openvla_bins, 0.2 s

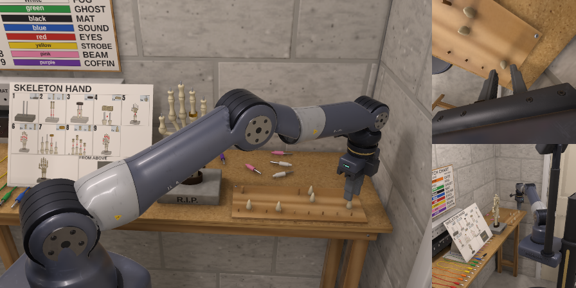R 349 125 1009, 1 87 50, 75 -34 57, 25. Base. Camera 674, -1 -87 -50

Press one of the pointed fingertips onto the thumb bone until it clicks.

128 128 128 128 128 128 58 128 128 128
